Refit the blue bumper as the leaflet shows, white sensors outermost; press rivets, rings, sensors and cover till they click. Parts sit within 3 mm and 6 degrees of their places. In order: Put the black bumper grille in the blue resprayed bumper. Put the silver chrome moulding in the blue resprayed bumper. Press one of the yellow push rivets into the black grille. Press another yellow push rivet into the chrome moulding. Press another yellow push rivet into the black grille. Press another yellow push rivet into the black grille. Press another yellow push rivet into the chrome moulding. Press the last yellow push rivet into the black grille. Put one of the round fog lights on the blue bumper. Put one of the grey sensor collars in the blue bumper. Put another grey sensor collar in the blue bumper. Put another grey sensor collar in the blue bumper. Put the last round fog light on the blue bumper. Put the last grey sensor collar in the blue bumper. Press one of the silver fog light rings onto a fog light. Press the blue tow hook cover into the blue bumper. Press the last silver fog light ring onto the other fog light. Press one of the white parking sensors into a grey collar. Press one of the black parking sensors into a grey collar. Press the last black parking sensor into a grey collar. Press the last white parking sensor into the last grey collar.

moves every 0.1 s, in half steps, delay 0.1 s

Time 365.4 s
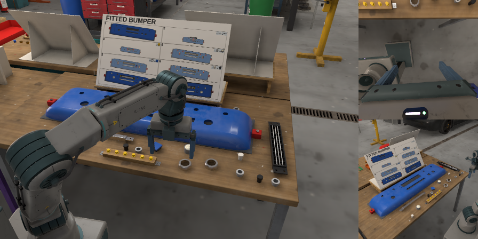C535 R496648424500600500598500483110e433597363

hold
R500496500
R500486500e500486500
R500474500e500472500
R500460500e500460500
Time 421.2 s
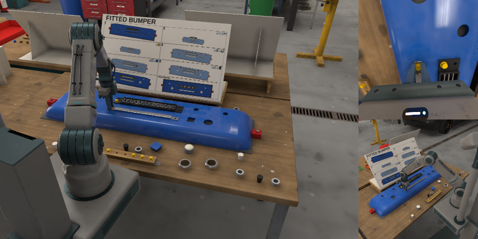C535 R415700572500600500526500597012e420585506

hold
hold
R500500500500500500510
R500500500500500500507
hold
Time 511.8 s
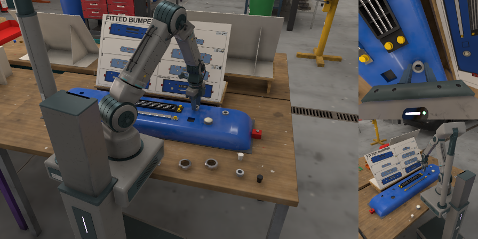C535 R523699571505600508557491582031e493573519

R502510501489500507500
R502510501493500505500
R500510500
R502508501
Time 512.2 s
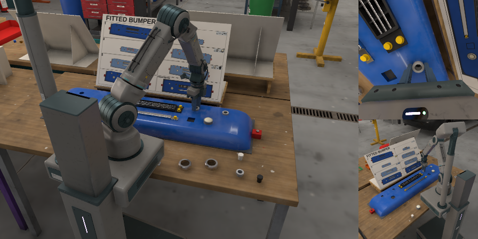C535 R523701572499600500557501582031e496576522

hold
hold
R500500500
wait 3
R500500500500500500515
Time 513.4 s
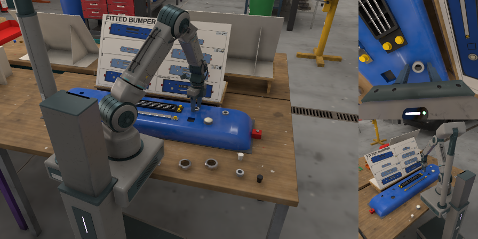C535 R523702572500600500557500582046e496577522

R504476493500502500500
R509468475500510500500
R519466454500516500500
R530472427500522500500
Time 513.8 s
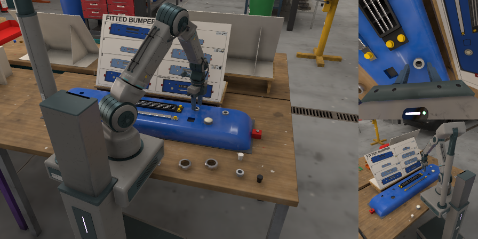C535 R524697570500600500559500581046e495574519

R537482411500524500500
R542492402500526500500
R542496402500526500500
R543500400500528500500
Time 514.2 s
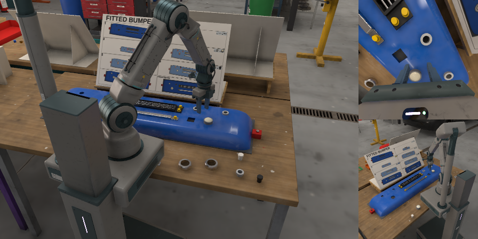C535 R531693552500600500572500570046e495568509

R541504399500528500500
R540506401500526500500
R540508401500526500500
R543510400500528500500
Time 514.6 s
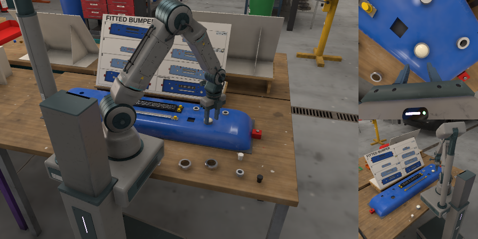C535 R540694532500600501584500554046e497566499

R543512400498526499500
R542514402498526499500
R541514404500526500500
R542516402500528500500
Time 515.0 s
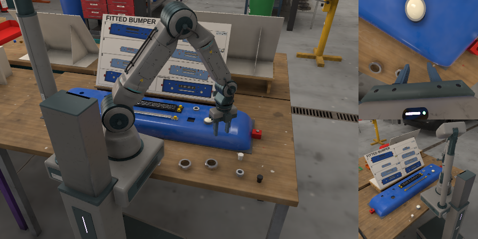C535 R548696511500600500593500537046e501567490

R540518401500528500500
R541520404501526498500
R539520407499524497500
R535520418498522499500
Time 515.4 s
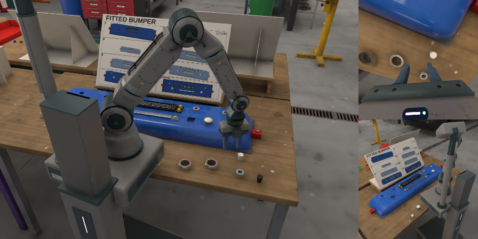C535 R557700490500600501598499518046e507570480

R527522435500520500500
R521524450500516500500
R512524466500510500500
R507518483
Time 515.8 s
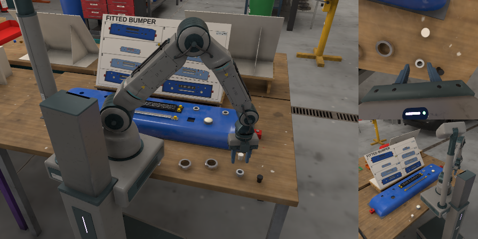C535 R563705476501600501600499503046e512575474

R502514497
R499508502498500499500
hold
hold
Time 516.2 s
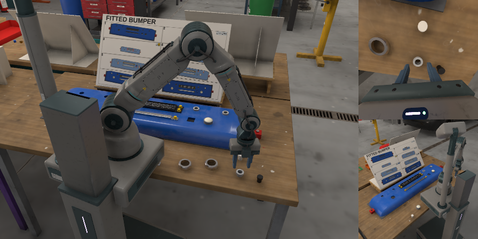C535 R564708473501600501600499501046e514577473

hold
hold
R500508500
R501516498
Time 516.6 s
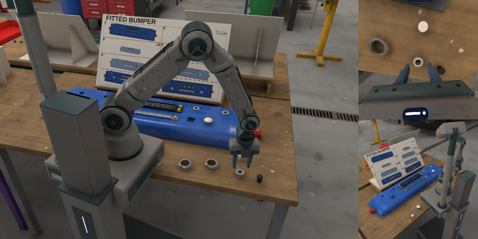C535 R564708474501600500600499501046e514577473

R501530498502502501500
R500536500
R500532500
R500520500
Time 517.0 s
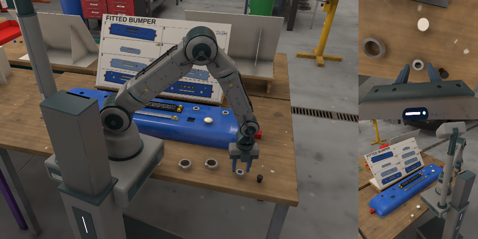C535 R564714473500600501600500500046e518580473

R500510500
hold
hold
hold
R500498500499500502460
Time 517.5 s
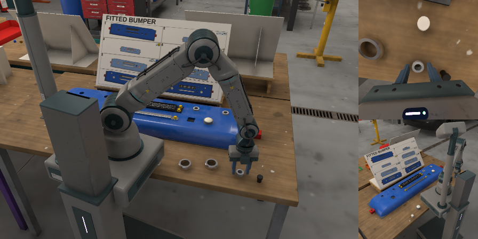C535 R564716473500600501600500500046e519582473

R500500500499500502460
R500500500500500500460
R500500500500500500490
R500500500500500500490
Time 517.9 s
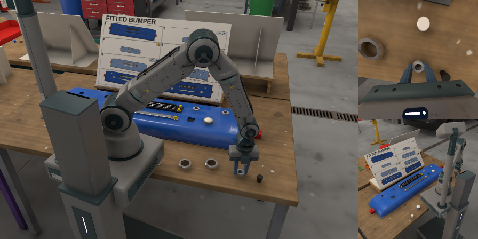C535 R564716473500600501600500500031e519582473

R499500502500500500490
hold
hold
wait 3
R500488500
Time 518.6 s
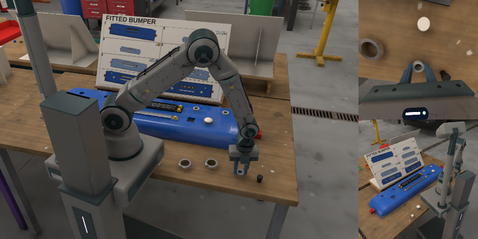C535 R564716474500600501600500500031e519582473

R495476504
R479464518
R459458532
R437458550
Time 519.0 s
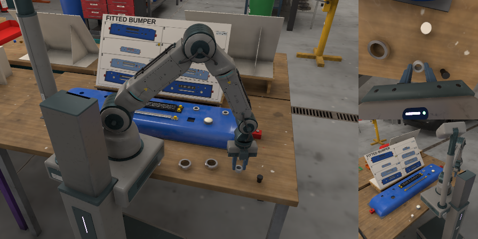C535 R561711476500600501600500500031e516579474

R423462562501500503500
R418468568
R417474570
R414478571499500502500
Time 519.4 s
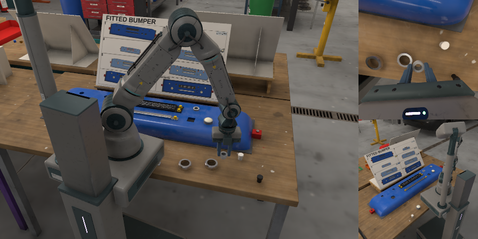C535 R548704487499600501600501501031e505569481

R412480570
R414482571501500503500
R415484569
R415486569501500503500
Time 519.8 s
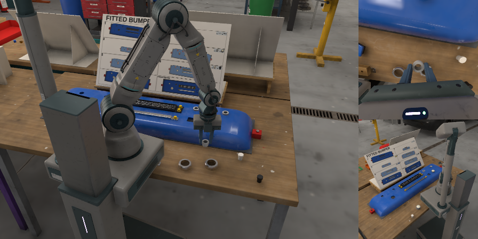C535 R527699504498600500600502500031e494562490

R414486571
R413486573501500503500
R412488570
R412490570
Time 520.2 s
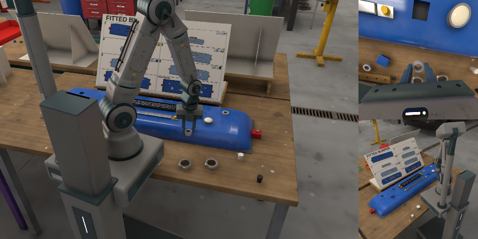C535 R509696519497600500600503500031e483558497

R414490571501500503500
R414490571
R411490569
R408490565501500503500
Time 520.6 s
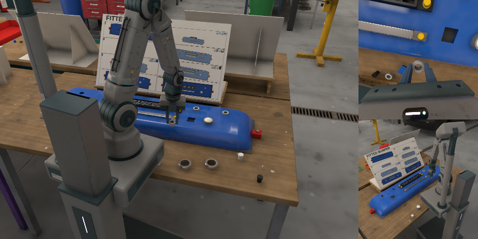C535 R493695532497600500600503500031e472556503

R407492562
R407492560
R406492562499498502500
R406494562
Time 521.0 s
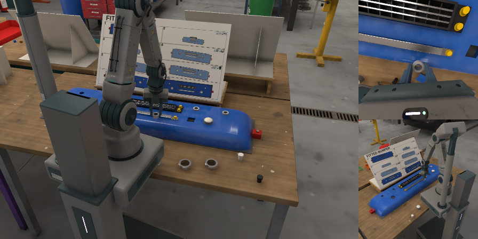C535 R471692546496600500600504500031e462555509

R407496560501500503500
R407494560
R404494561501500503500
R404494561
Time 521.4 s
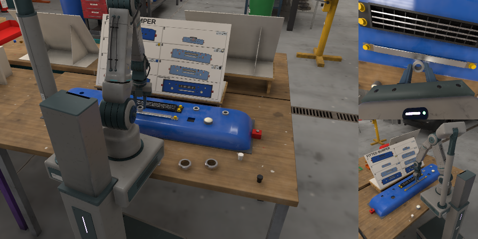C535 R452691559495600500600505500031e454556514

R406496562501500503500
R407496560501500503500
R407496560
R406496562501500503500
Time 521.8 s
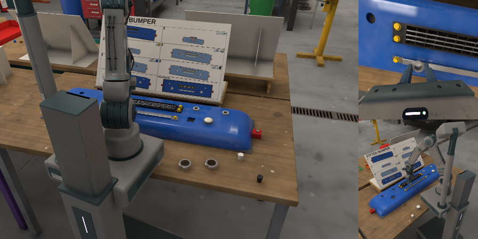C535 R432690572493600500600507501031e446560521

R406498562e451524534
R407498560
R405500559
R406500562501500503500
